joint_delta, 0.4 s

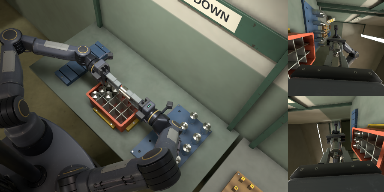R joints 26 38 17 107 61 74 -51, 436 -69 198, 0 100 0, 0 0 -100, 35. L joints 52 71 73 109 8 35 -9, 437 -4 199, 0 -100 0, 0 0 100, 21. Torso joints 510. Base. Camera 79 -458 1138, 37 32 -87, 69 -72 3

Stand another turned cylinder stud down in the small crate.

R500500500500500501500465 L488503498501501485501479 B500500500
